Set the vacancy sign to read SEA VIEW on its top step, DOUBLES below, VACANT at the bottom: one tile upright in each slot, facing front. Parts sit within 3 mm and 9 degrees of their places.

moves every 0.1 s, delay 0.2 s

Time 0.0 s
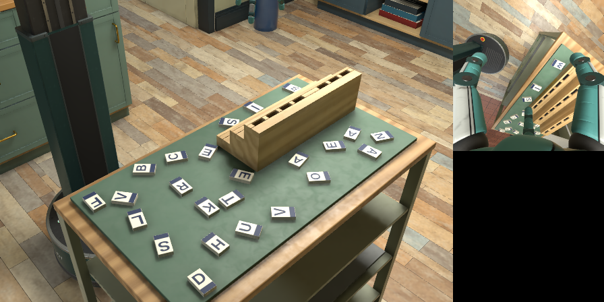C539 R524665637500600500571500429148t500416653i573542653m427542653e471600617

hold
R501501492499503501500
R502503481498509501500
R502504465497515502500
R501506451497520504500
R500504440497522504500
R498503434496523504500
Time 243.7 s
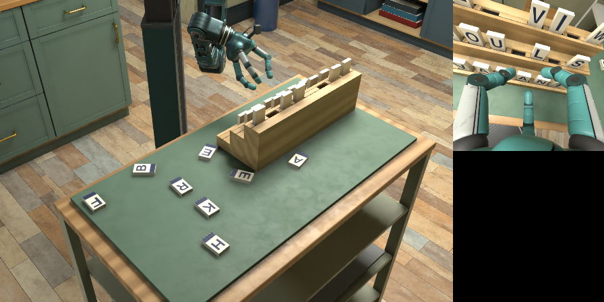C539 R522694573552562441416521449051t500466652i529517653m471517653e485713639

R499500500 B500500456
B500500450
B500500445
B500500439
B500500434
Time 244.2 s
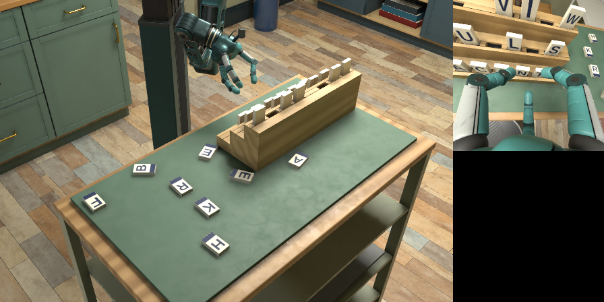C539 R507694566542562434410521463051t500466652i529517653m471517653e480713637

B500500429
R499500500 B500500425
B500500422
B500500418
B500500416
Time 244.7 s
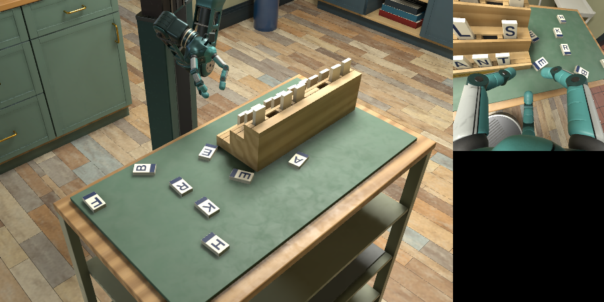C539 R481694561524562425403521486051t500466652i529517653m471517653e472713636

B500500413
B500500412
B500500411
B500500411
B500500411
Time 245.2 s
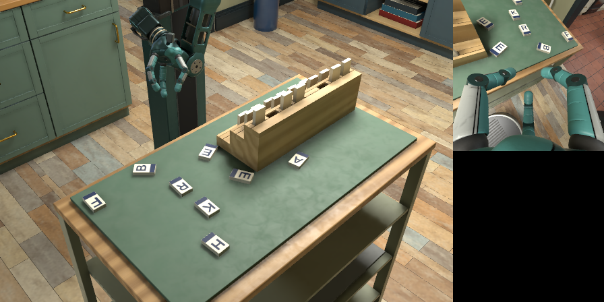C539 R448694563500562421404521516051t500466652i529517653m471517653e463713637

B500500411
B500500413
B500500415
B500500417
B500500420
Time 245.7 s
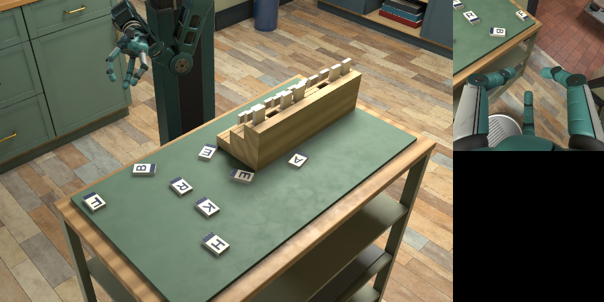C539 R416694575476562425414521546051t500466652i529517653m471517653e454713641

B500500424
B500500428
B500500433
B500500438
B500500443
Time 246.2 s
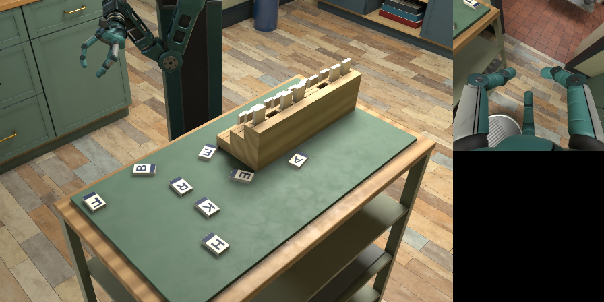C539 R393694594456562435429521568051t500466652i529517653m471517653e447713646

B500500448
R500500499 B500500454
B500500461
B500500468
B500500474
